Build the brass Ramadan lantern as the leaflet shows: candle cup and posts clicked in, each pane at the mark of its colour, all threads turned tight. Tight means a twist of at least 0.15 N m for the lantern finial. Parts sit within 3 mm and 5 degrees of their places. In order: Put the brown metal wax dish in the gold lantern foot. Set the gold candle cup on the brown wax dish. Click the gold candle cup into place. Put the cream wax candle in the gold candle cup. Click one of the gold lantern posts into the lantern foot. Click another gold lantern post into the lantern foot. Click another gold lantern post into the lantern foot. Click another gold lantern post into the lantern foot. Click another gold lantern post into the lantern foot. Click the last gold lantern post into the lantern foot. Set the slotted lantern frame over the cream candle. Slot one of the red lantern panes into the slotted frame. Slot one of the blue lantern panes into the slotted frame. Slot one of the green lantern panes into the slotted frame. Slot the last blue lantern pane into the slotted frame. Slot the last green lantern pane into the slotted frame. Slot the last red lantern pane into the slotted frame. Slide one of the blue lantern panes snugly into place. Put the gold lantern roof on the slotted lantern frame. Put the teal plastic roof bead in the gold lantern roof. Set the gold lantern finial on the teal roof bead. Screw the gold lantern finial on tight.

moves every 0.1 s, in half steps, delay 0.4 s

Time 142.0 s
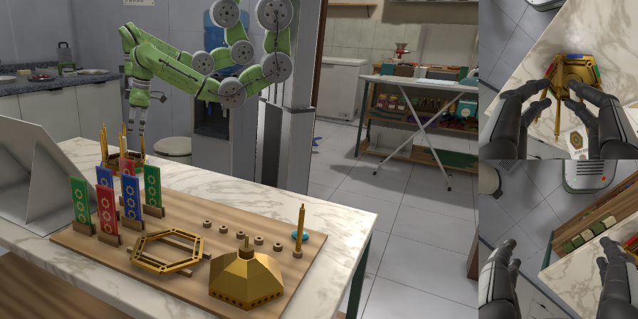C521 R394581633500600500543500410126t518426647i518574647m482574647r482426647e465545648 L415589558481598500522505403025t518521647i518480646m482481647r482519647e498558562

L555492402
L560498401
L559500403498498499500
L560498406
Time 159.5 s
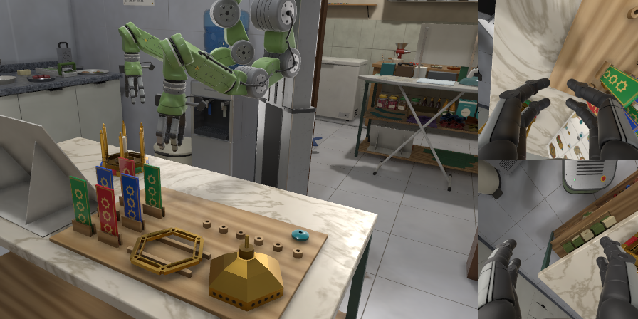C521 R394581633500600500543500410126t518426647i518574647m482574647r482426647e465545648 L460586491491599506486505401026t518521646i518479647m482479647r482521647e513547543

L536526396493520495500
L530524394493518497500
L527524392493518497500
Re498502499 L522526392494518498500e488456424
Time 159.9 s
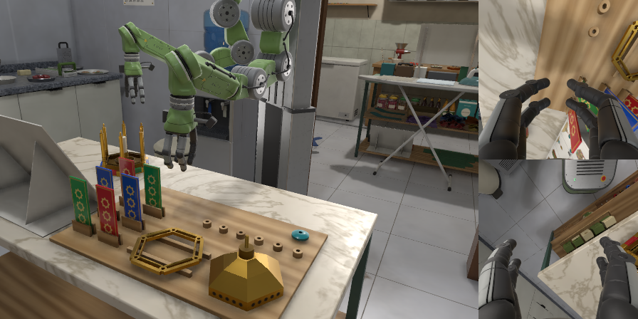C521 R394581633500600500543500410126t518426647i518574647m482574647r482426647e465545648 L469592469495600505473504404026t518521646i518479647m482479647r482521647e510546531

L519532395494518498500e486452423
L514536406492514499500
L509540441492510499500
L502536473
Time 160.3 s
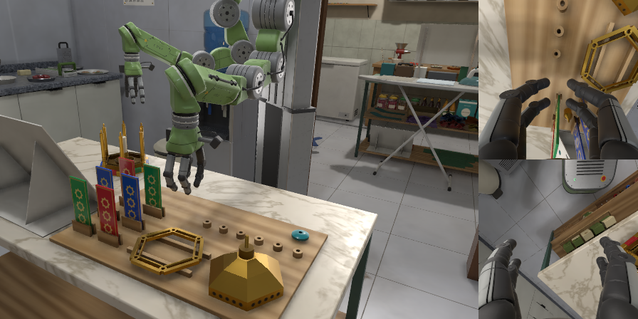C521 R394581633500600500543500410126t518426647i518574647m482574647r482426647e465545648 L475598447499600504460503408026t518521646i518479647m482479647r482521647e508541515

L500528494
L500514500497500501500
L499506502
hold
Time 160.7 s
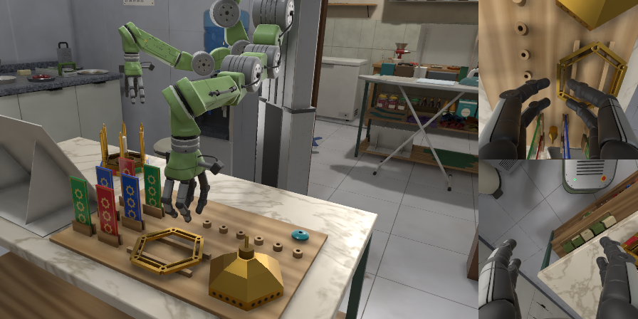C521 R394581632500600500543500410126t518426647i518574647m482574647r482426647e465546648 L477607433500600501453501412026t518521646i518479647m482479647r482521647e506536504

hold
hold
hold
hold
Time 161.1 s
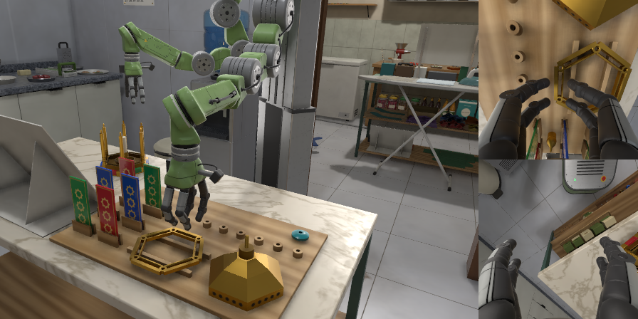C521 R394581633500600500543500410126t518426647i518574647m482574647r482426647e465546648 L477609433500600501453500412026t518521646i518479647m482479647r482521647e506537504

L500496504
L500496506
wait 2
L501496503
hold
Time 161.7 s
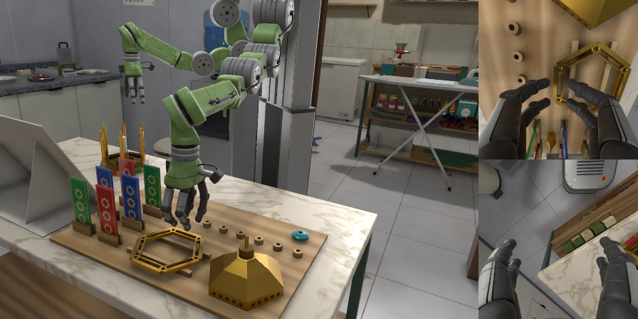C521 R394581633500600500543500410126t518426647i518574647m482574647r482426647e465546648 L476609433500600500453500412026t518521646i518479647m482479647r482521647e506537504

L501502503
L502512501
L502524501
L501534503500502500500
L501536503
L501530503
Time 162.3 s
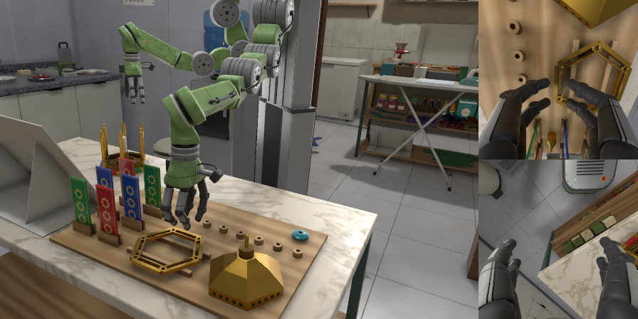C521 R394581633500600500543500410126t518426647i518574647m482574647r482426647e465546648 L476609433500600500453500412026t518521646i518479647m482479647r482521647e506538504

L501518503
hold
hold
hold
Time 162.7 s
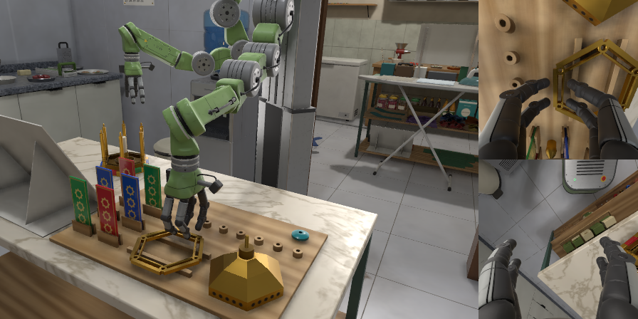C521 R394581633500600500543500410126t518426647i518574647m482574647r482426647e465546648 L477617433500600501452501412026t518521646i518479647m482479647r482521647e505539503

Lt500496500i500505500m500505500r500495500
hold
L501498503t500496500i500505500m500505500r500495500
Lt500496500i500505500m500505500r500495500
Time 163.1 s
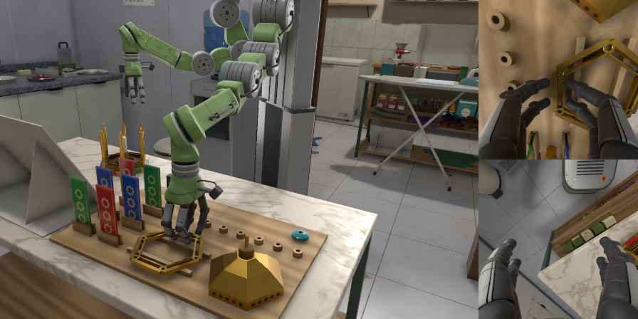C521 R395581633500600500543500410126t518426647i518574647m482574647r482426647e465546648 L476618433500600500452500412025t518520646i518479647m482479647r482521646e505540503

Lt500498499i500505498m500504498r500496498
Lt500491496i500514494m500514494r500486494
Lt500485493i500523489m500523489r500477489
Lt500483492i500525488m500525488r500474488
Lr500475488
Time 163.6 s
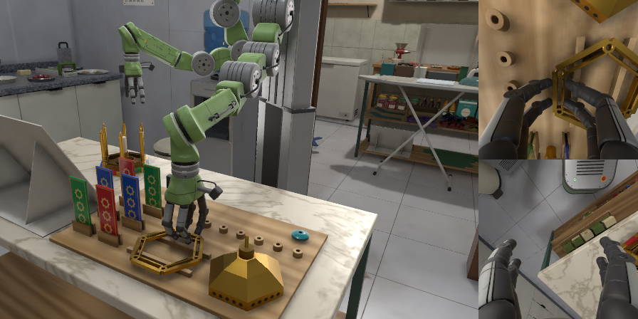C521 R394581633500600500543500410126t518426647i518574647m482574647r482426647e465546648 L476618433500600500452500412016t518516646i518484647m482484647r482516647e505540503

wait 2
L501486503
L501470503
L500444504
L500420506
L495398513498498499500
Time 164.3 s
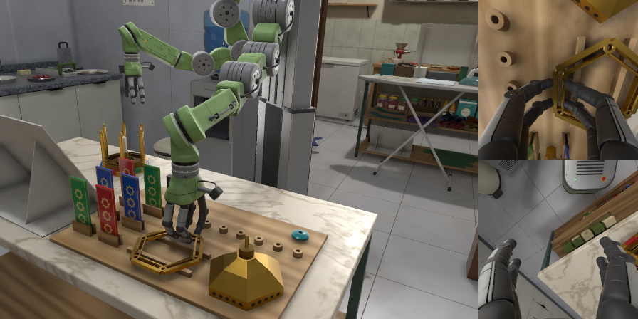C521 R394581633500600500543500410126t518426647i518574647m482574647r482426647e465546648 L476618433500600501452500412014t518515646i518486646m482486646r482515646e505540503

L492390520
L486388533500498500500
L480394544
L471406560502498501500
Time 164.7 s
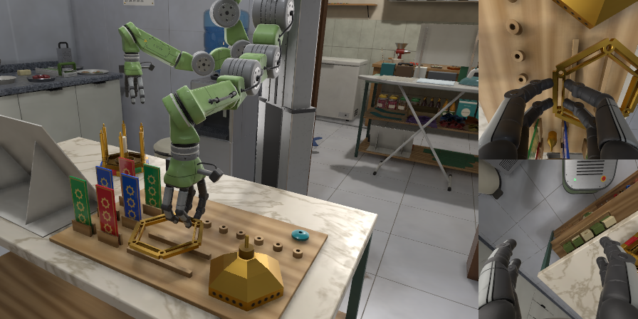C521 R394581633500600500543500410126t518426647i518574647m482574647r482426647e465545648 L476603434500600500453500412014t518515646i518486646m482486646r482515646e506537506

L465420574502496501500
L458442589
Re498502499 L454460598501496498500e490490561
Re498504499 L452480603501496498500e493498564
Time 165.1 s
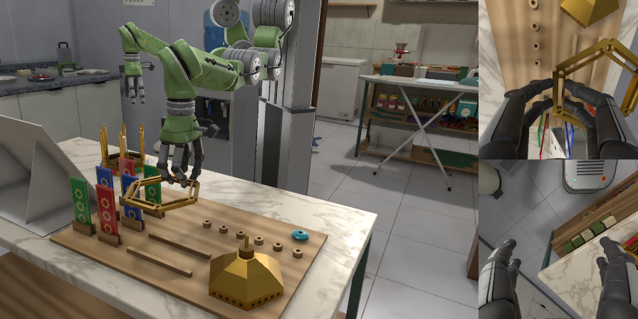C521 R394581633500600500543500410126t518426647i518574647m482574647r482426647e465545648 L472582442499600499454499411014t518515646i518486646m482486646r482515646e505531512

L449492604500496500500e494510562
L448500606502496501500e496516559
L449500604502496501500
L451500605500496500500
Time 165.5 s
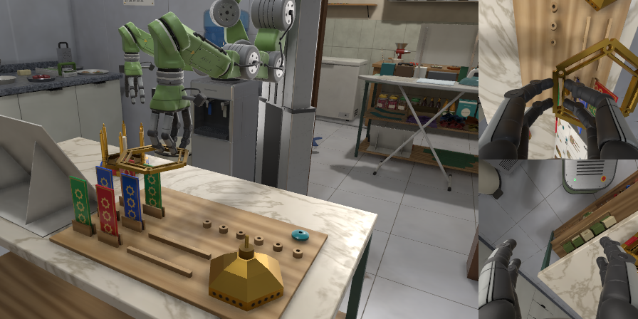C521 R394581633500600500543500410126t518426647i518574647m482574647r482426647e465546648 L463573461499600498457498410014t518515646i518486646m482486646r482515646e504530525

L451500605500496500500e494522547
L451500605502494501500
L449500604
L449500604500496500500
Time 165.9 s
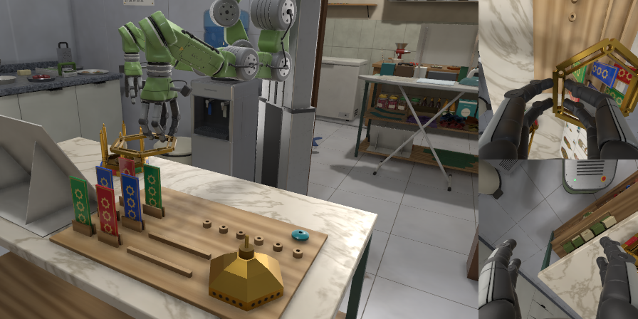C521 R394581633500600500543500410126t518426647i518574647m482574647r482426647e465546648 L452573482499600498459497409014t518515646i518486646m482486646r482515646e504533537

L451500605500496500500
L451500605500496500500
L452500603499496502500
L452500603499496502500
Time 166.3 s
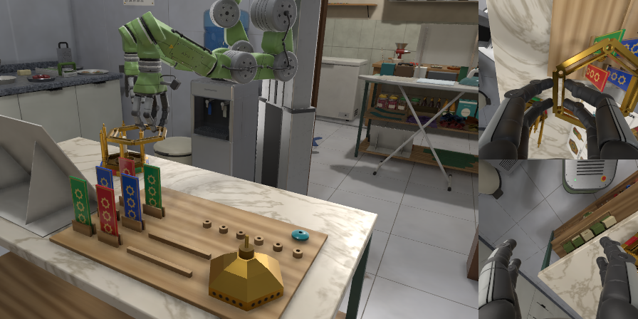C521 R394581633500600500543500410126t518426647i518574647m482574647r482426647e465546648 L441573503499600497462497407014t518515646i518486646m482486646r482515646e502537546

L452500603501496503500
L452500603501496503500e470500527
L452502601500496500500e469498528
L452502601500496500500e466492531
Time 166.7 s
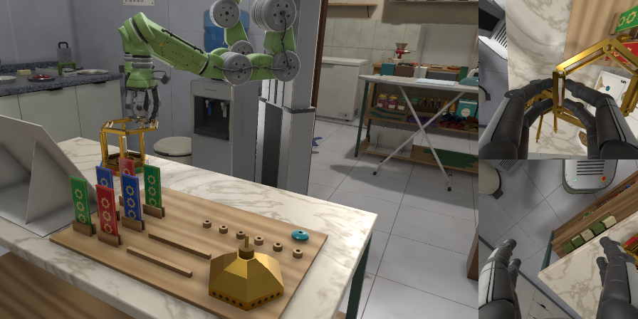C521 R394581633500600500543500410126t518426647i518574647m482574647r482426647e465546648 L431574525499600496465496406014t518515646i518486646m482486646r482515646e499538553

L453504600499496502500e466490531
L455512594501496503500e468494530
L462518584501496503500e471500529
L476524553
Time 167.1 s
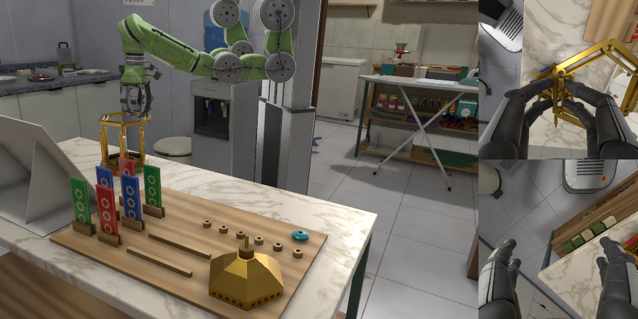C521 R394581633500600500543500410126t518426647i518574647m482574647r482426647e465546648 L420575546500600496468496405014t518515646i518486646m482486646r482515646e492538559

L491528522
L498522504
L502512501
hold
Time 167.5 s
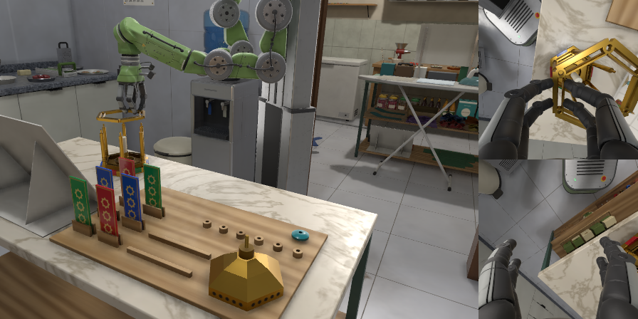C521 R394581633500600500543500410126t518426647i518574647m482574647r482426647e465546648 L412578563500600496471496405014t518515646i518486646m482486646r482515646e486537565

hold
hold
hold
hold
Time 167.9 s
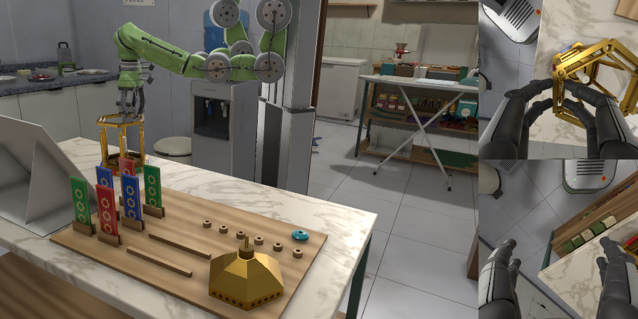C521 R394581633500600500543500410126t518426647i518574647m482574647r482426647e465546648 L411582564499600496471496405014t518515646i518486646m482486646r482515646e486540565

L504500495
hold
hold
hold
L503506499497498501500
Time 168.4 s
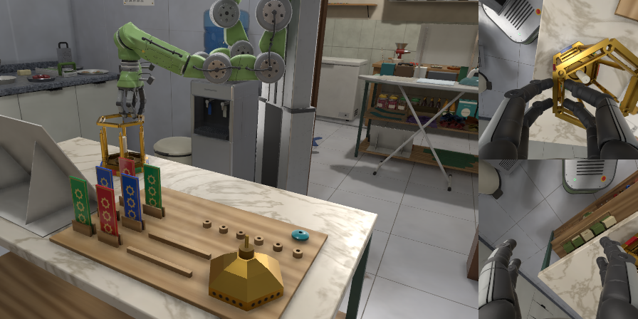C521 R394581633500600500543500410126t518426647i518574647m482574647r482426647e465546648 L411582564499600496471496405014t518515646i518486646m482486646r482515646e487540565

L503516497
L503524497
L503522497
L503522499
L503520499
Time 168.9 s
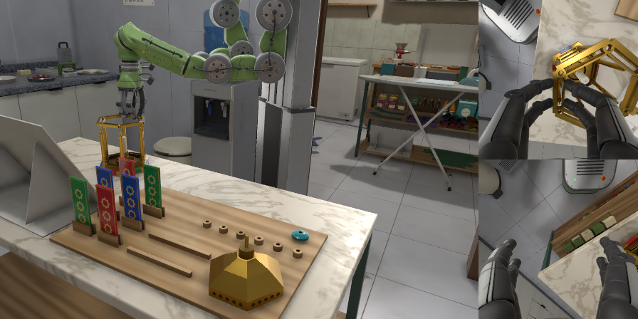C521 R394581633500600500543500410126t518426647i518574647m482574647r482426647e465546648 L411583563498600496471495404014t518515646i518486646m482486646r482515646e487541565

L503512499
L503502499
hold
hold
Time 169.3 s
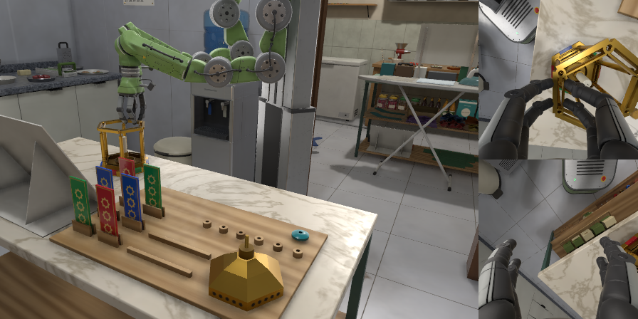C521 R394581633500600500543500410126t518426647i518574647m482574647r482426647e465546648 L411588563499600495471495404014t518515646i518486646m482486646r482515646e487544565

Lt500491497i500512496m500512496r500487495
L503498499t500499500i500501500m500501500r500499500
Lt500501500i500499500m500499500r500501500
Lt500501500i500499500m500499500r500501500
Lt500502499i500498499m500499499r500501499
L503496499t500502500i500498500m500498500r500502500
L503476497t500503500i500497500m500497500r500503500
L506454490t500499501i500500501m500500501r500499501
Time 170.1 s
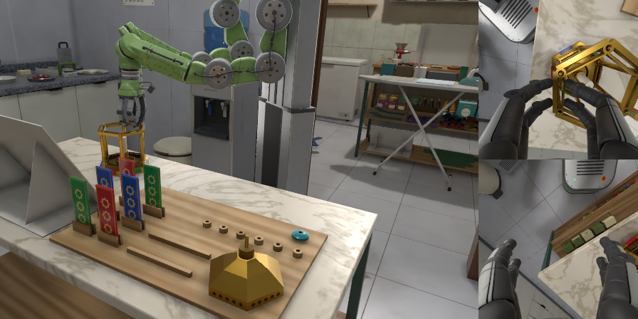C521 R394581633500600500543500410126t518426647i518574647m482574647r482426647e465546648 L411589563498600495471495404018t518518646i518483646m482483646r482517647e488544565

L511450461500502500500t500496499i500505498m500505498r500494498
L520462430503504499500t500499500i500501500m500501500r500498500
L524472404503506499500t500497499i500505499m500505499r500495499
L527480392501508498500t500492497i500511496m500511496r500489496
L528486388501508498500t500499500i500502500m500501500r500498500
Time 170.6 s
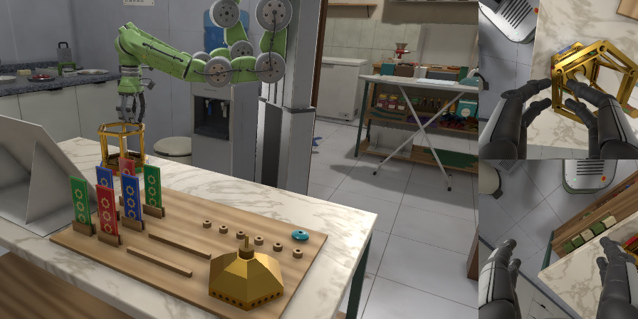C521 R394581633500600500543500410126t518426647i518574647m482574647r482426647e465546648 L412583561498600495471495404021t518519647i518482646m482482646r482518647e488541564

L528488388500508500500t500503502i500495502m500495502r500505502
L528490388500506500500
L528490388501506498500
L528490388501508498500
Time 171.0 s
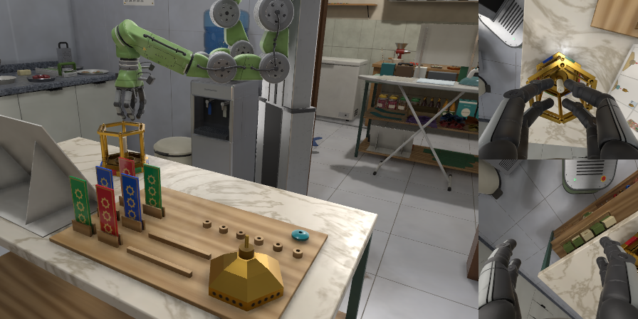C521 R394581633500600500543500410126t518426647i518574647m482574647r482426647e465546648 L416578541499600497466497406006t518512644i518490644m482490644r482510644e490537556

L528490388500508500500
L528490388500506500500
L528492388498506499500
L528494388498508499500
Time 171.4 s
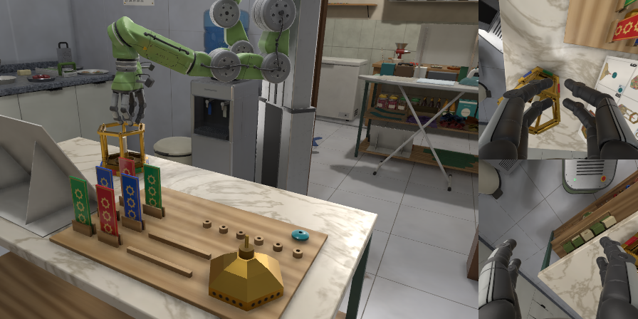C521 R394581633500600500543500410126t518426647i518574647m482574647r482426647e465546648 L422576518499600499462498408017t518517647i518483646m482483646r482516647e491534546

L528496388500508500500e491476442
L527502397500506500500e491478442
L524510410500506500500e492484449
L515522441
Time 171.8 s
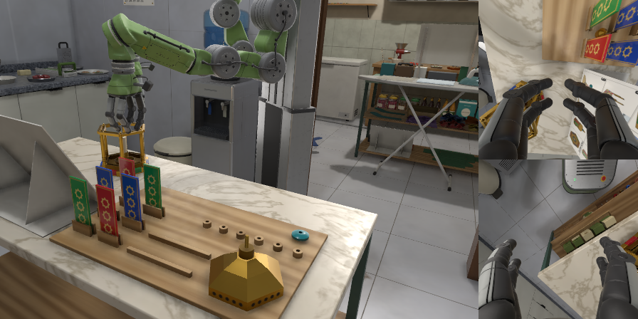C521 R394581633500600500543500410126t518426647i518574647m482574647r482426647e465546648 L427575494500600499457499410018t518517647i518483647m482483646r482517647e489530535

L506526474
L502522496
L501510503
L503504503
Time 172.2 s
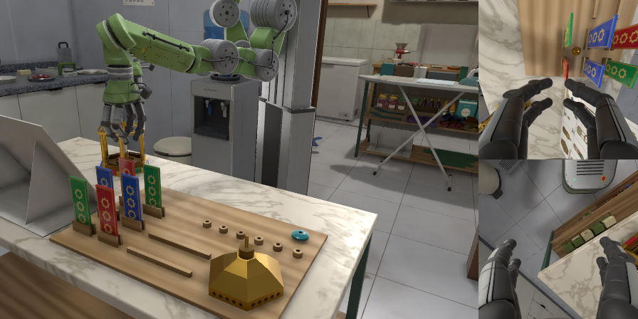C521 R394581633500600500543500410126t518426647i518574647m482574647r482426647e465546648 L432576474500600501452501412018t518517647i518483647m482483646r482517647e488527525

hold
hold
hold
hold
